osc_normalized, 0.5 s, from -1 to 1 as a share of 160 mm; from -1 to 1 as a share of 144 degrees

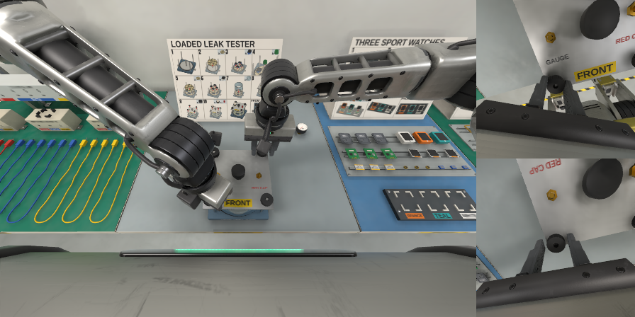R 369 -71 146, 1 0 -100, 4 100 0, 41. L 229 70 146, 0 0 -100, -51 -86 0, 28. Base. Head 0 58. Camera 109 0 521, 53 0 -85, 0 -100 0

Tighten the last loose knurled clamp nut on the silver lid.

[0.003, 0.000, 0.000, -0.004, 0.000, 0.374, 0.26, 0.000, 0.003, 0.003, 0.000, 0.000, -0.374, 0.68, 0.000, 0.000, 0.000, 0.000, 0.000]
